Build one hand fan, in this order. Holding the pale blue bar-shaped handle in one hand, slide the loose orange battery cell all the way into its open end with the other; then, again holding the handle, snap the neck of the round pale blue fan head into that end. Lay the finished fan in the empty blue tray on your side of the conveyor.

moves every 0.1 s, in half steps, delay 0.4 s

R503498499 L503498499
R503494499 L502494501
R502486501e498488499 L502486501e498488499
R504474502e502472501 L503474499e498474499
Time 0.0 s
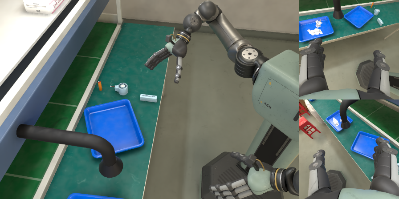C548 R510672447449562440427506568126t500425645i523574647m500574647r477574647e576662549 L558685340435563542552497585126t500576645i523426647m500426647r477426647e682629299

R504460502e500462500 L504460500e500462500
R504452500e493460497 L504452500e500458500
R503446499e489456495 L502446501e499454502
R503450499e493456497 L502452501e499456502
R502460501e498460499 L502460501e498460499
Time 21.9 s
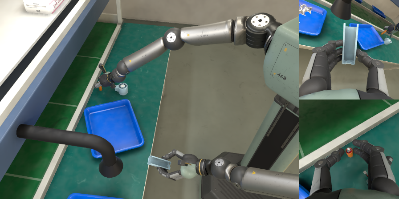C548 R423756519442567547563500578020t500479644i523517646m500517647r477600632e525660490 L513732373417546531516467593027t500523645i523478647m500478647r477479647e617650309

Ri500495500m500500499
Ri500495500
Ri500495500
Rt500503499i500499499m500498499
Rt500507498i500497498m500495498r500500499
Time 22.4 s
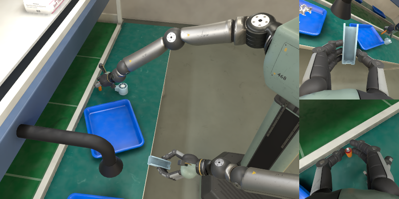C548 R423756519442567547563500578015t500481645i523510647m500514647r477600632e525660490 L513732373417546531516467593027t500523645i523478647m500478647r477479647e617650309

Rt500511496i500495496m500492497r500497503
Ri500495497m500491497r500494505
Rr500494505
Rt500507498i500498500m500490497r500494505
R505494498r500495504
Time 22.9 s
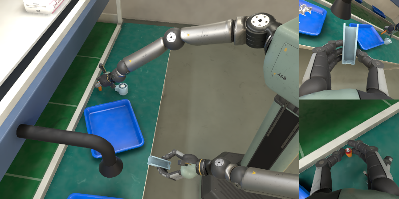C548 R423756519442567547563500578014t500482644i523505645m500514646r477599633e525660490 L513732373417546531516467593027t500523645i523478647m500478647r477479647e617650309

Rm500489496
R504494500t500507498r500498501
hold
Ri500499500m500488496r500499501
R504484495498498499500r500496502 L499500502500504500500t500458474i500528488m500529487r500528488
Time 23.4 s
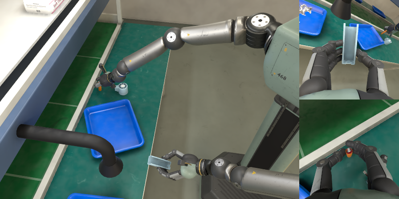C548 R423756519442567547563500578013t500484644i523501643m500515647r477591639e525660490 L513732373417546531516467593027t500523645i523478647m500478647r477479647e617650309

R507462490495492497500 L493502510499506502500
R513448473487484494500r500498501 L489502515497508501500
R522444449480476491500t500508497m500487495r500497502 L490502517497508501500
R527448424475470488500r500496502e528448576 L487502518497510501500
R530456408471466486500r500497502e525466559 L482504520496512503500
R530466399469464485500 L478506523496512503500
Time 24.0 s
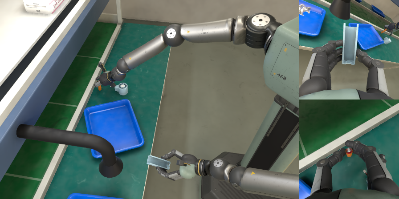C548 R423754519442568546562500578013t500484644i523500643m500515647r477587641e525655494 L512732373418546532518467593027t500523645i523478647m500478647r477479647e616650310

R534474392469462485500 L475508526495514502500
R534476392469464485500 L475506526495514502500
R534476392469464485500r500501499 L476504526496514503500
R535476390471464486500 L479504525497514501500
R535474390473464487500 L479504525496514500500
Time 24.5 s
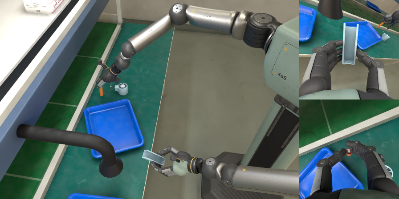C548 R429741497443581511538515591013t500484644i523500643m500514647r477583644e531641513 L507734379421546540528470591027t500523645i523478647m500478647r477479647e611651315

R535472390475466488500r500499500 L477504525495512502500
R536468391474466490500 L478506523496512503500
R536464393476466491500t500507498r500497501 L484504519497510501500
R536462397479468492500r500497501 L489500515497508501500
R536456396479468492500r500496502e478492463 L491500514497506501500
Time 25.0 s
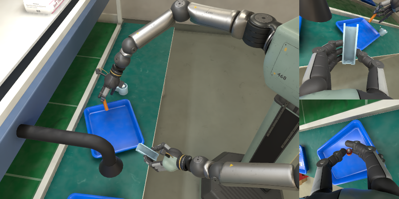C548 R438736467457585471510537592013t500484644i523500643m500514647r477583643e532639515 L499736387426547548541474588027t500523645i523478647m500478647r477479647e605653323

R537454398482470491500 L491502509497506501500
R537452400484470492500 L494500508
R540452402486470493500 L500500504
R543458410487474494500
R546468422488476497500
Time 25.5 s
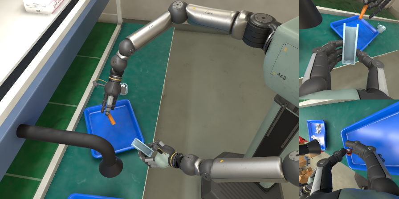C548 R448726437478579443487556582013t500484644i523500643m500514647r477579644e529638510 L494738392430548553548477584027t500523645i523478647m500478647r477479647e601656330

R543482438488478497500 L503496499
R538496458491484496500
R527504480494490495500 L502498501500502500500
R514502493
hold
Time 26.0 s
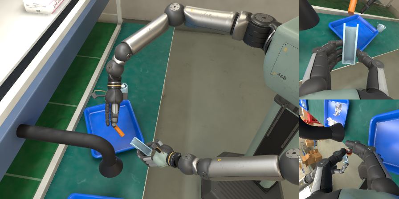C548 R459716412499572430471567569013t500484644i523500643m500514647r477578645e524636500 L493738393431548554550478584027t500523645i523478647m500478647r477479647e600656332

hold
hold
hold
R502500501
R500500500
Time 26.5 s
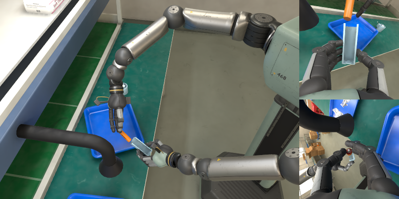C548 R464716406507568427467571563013t500484644i523500643m500514647r477578645e523638498 L493738393432548555551478583027t500523645i523478647m500478647r477479647e600656332

hold
Ri500499500m500486495
hold
hold
hold
hold
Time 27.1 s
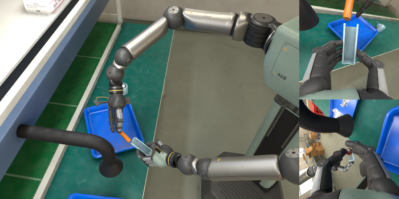C548 R464716406507568427467571563013t500484644i523500643m500514647r477578645e523638497 L493738393432548555551478583027t500523645i523478647m500478647r477479647e600656332

hold
R506498501504494500500
R511498501507490499500
R519504498508490497500
R525512494505492498500
R528518491
R531520490 L504496500
R531518490
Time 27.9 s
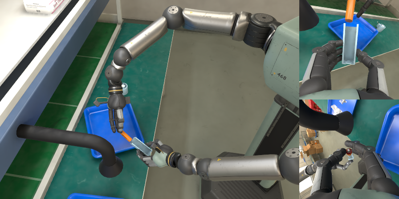C548 R465716406511570429465569563013t500484645i523499643m500514647r477578645e522637495 L493738393432548555551478583027t500523645i523478647m500478647r477479647e600656332

R529518490
R525516490
R519510493
R512504497501500498500
hold
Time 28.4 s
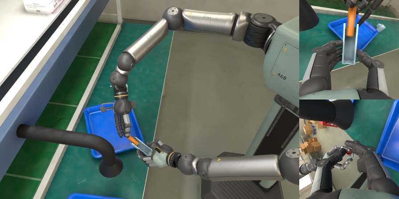C548 R472722404513571431464568564013t500484645i523499643m500514647r477578645e523638496 L493738393431548555551478583027t500523645i523478647m500478647r477479647e600656332

hold
hold
Rt500504499i500504502m500489496
Rt500491504i500519507m500506502r500499500
R503498499t500466507i500543510m500529506r500498501
Rt500453503i500562504m500546504r500497501
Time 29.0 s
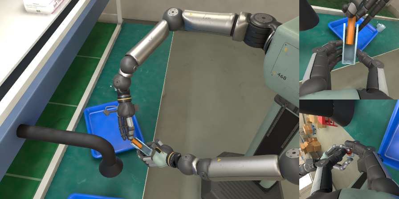C548 R475724402514571431464568564013t500484645i523499643m500514647r477578645e523639496 L493738393432548555551478583027t500523645i523478647m500478647r477479647e600656332

Rt500452499i500551500m500546500
Rt500464494i500533496m500536495
Ri500520494m500520494
Ri500512496m500512496
Rt500494498i500508497
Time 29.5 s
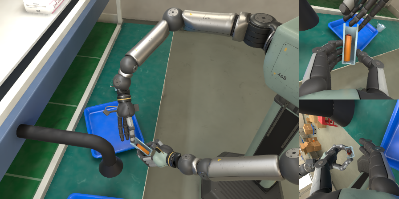C548 R475724402514571431464568564074t500453651i523545654m500545653r477576646e523640496 L493738393432548555551477583027t500523645i523478647m500478647r477479647e600656332

R502490510501502503500t500500498i500500498m500500499r500496500
R500480529500504504500t500505499i500495499m500494499r500493500
R497478554498508510500t500509499i500491499m500491499r500490500
R496488578491512514500t500510500i500490500m500490500r500489500
R494506597488514516500t500509500i500489500m500490500r500489500
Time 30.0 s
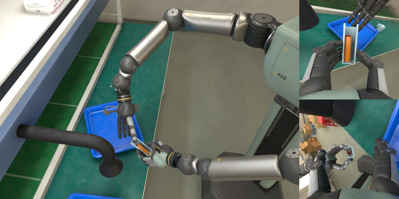C548 R475724402513571431464568564126t500425646i523573647m500573647r477574647e523640496 L493738393432548555551477583027t500523645i523478647m500478647r477479647e600656332

R496526607485518517500t500508500i500489500m500489500r500489500
R498538607487522518500t500506500i500495500m500496500r500496500
R499544608492526521500t500506499i500496500m500496500r500496500
R500542606497530521500t500502500i500499500m500499500r500500499
R502540607501534521500t500499500i500497500m500496500r500497500
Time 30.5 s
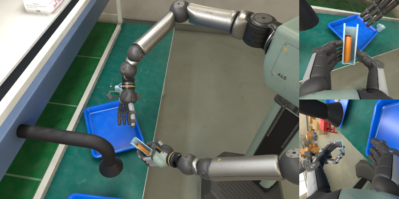C548 R472723422498568426463568563104t500437646i523559647m500560647r477559647e531639513 L493738393432548555551478583027t500523645i523478647m500478647r477479647e600656332

R504538608508536520500t500498500i500499500m500499500r500499500
R506534609516538518500t500502499i500498500m500498500r500498500
R507530610523538517500t500502500i500499500m500499500r500499500
R507524607526536515500t500506500i500497500m500497500r500497500e539490525
R507520607531536515500t500501500i500499500m500499500r500499500e536494522
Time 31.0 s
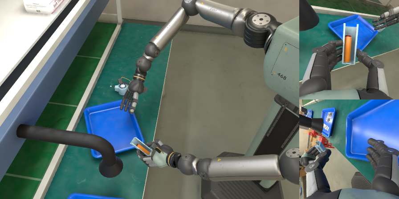C548 R471735452466562429469563571094t500442646i523554647m500554647r477554646e546641532 L493738393432548555551477583027t500523645i523478647m500478647r477479647e600656332

R507516607535536515500t500502500r500499500
R507514610539534512500i500501500r500501500
R506514609541530511500
R500516602541526511500t500501500
R494522586536522508500
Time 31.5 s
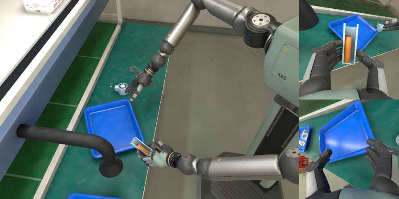C548 R471742483437568463489540591089t500445645i523552647m500552647r477552647e558638541 L493738393431548555551478583027t500523645i523478647m500478647r477479647e600657332

R492528563528518507500
R487528536517512506500
R488520516509508504500
hold
hold
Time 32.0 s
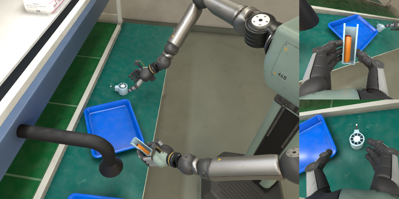C548 R471747511426567504510506599089t500445645i523552647m500552647r477552647e560637542 L493738393432548555551478583027t500523645i523478647m500478647r477479647e600657332

R504498500
R503498499
R497504501t500504500i500497500m500497500r500496500
R486514502t500505500i500495500m500495500r500495500
R478524505502502501500r500495500
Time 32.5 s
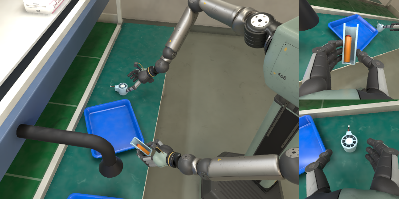C548 R468751514425565511515500599089t500445645i523552647m500552647r477552647e554640539 L493738393432548555551477583027t500523645i523478647m500478647r477479647e600656332

R472528507t500503500i500495500m500495500r500495500
R472528507500502500500t500502500i500495500m500495500r500495500
R475526506500502500500t500502500i500495500m500495500r500495500
R478522505t500503500i500495500m500495500r500495500
R483516503t500504500i500495500m500495500r500495500 Lt500458475m500530486
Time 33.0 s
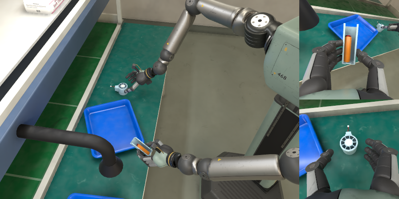C548 R465756515425565512516500599081t500449645i523548647m500548647r477548647e551642536 L493738393432548555551478583027t500523645i523478647m500478647r477479647e600656332

R490510502t500504500i500495500m500495500r500495500
Rt500504500i500495500m500495500r500495500
Rt500504500i500495500m500495500r500495500
Rt500504500i500495500m500495500r500495500
Rt500504500i500495500m500495500r500495500
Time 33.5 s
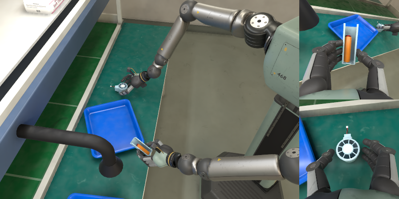C548 R458762516425565513516500599072t500452645i523542647m500542647r477542647e544647529 L493738393432548555551478583027t500523645i523478647m500478647r477479647e600656332

Rt500505500i500495500m500495500r500495500
Rt500505500i500495500m500495500r500495500
Rt500505500i500495500m500495500r500495500
Rt500505500i500495500m500495500r500495500
Rt500500499i500495500m500499500r500495500
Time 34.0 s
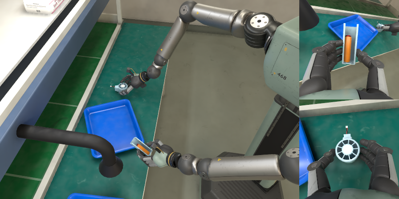C548 R458763516425565513517500599059t500457645i523535647m500534647r477535647e544647528 L493738393431548555551478583027t500523645i523478647m500479647r477479647e600656332

Ri500495500r500495500
Ri500495500r500501500
Ri500495500r500501500
Ri500495500
Rt500509499i500496499m500495499r500494499
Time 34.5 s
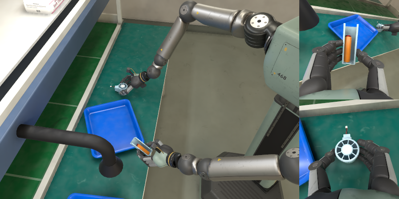C548 R457763516425565513517500599053t500460645i523528647m500531647r477529647e544647528 L493738393432548555551477583027t500523645i523478647m500479647r477479647e600656332

Rt500529493i500487495m500485496r500484496
Rt500544484i500479492m500477493r500476493
Rt500547480i500476490m500475492r500475491
Rt500547479i500474490m500473491r500473490
hold
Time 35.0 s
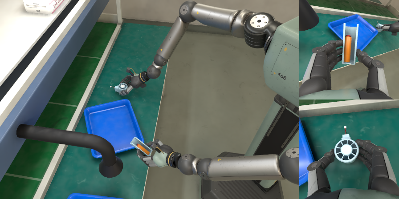C548 R457763516425565513517500599052t500460644i523524647m500530647r477528647e544647528 L493738393432548555551477583027t500523645i523478647m500479647r477479647e600656332

hold
hold
R503476495495508497500 L503498499
R503452488486516493500 L504498497500502500500
R506440469476522491500
R507442452469524490500 L506496496500504500500
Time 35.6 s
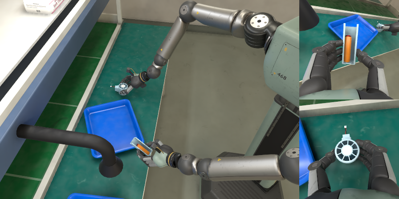C548 R457763516425565513517500599048t500463644i523523646m500529646r477527646e544647528 L493738393432548555551477583027t500523645i523478647m500479647r477479647e600656332

R507452439464528487500 L504496495501504498500
R506466436462530486500 L503496495
R503474437462532486500 L504498497501502498500
R505476438462534486500 L505498498500504500500
R505478443463536485500 L506496496500504500500
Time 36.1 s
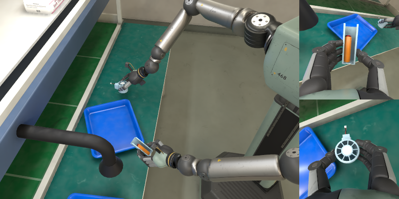C548 R458752510431571512532514594048t500463644i523523646m500529646r477527646e549642534 L493738393433548556552477582027t500523645i523478647m500479647r477479647e600656332

R505480443464534483500 L506496496
R503480444465534481500 L504496495501502498500
R503480446465534481500 L504498495501504498500
R503480446465534481500 L504496497501506498500
R503478448466534479500 L505496498
